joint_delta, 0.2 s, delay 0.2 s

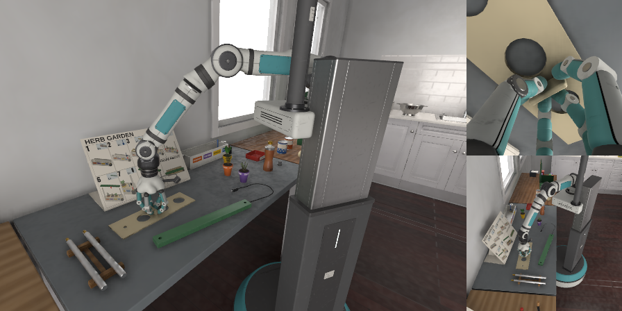R joints -79 79 64 0 37 -42, 176 623 21, 0 0 -100, -51 86 1, 10, tips 0 -8 147, 27 -9 145, 9 13 147, -9 13 147, -25 -9 145. Torso joints 877. Base. Camera -663 626 547, 87 -35 -35, -36 -93 4

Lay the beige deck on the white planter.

R500500500500500500512t500527479i479510490m481471471r519471471l524512487 B500500500
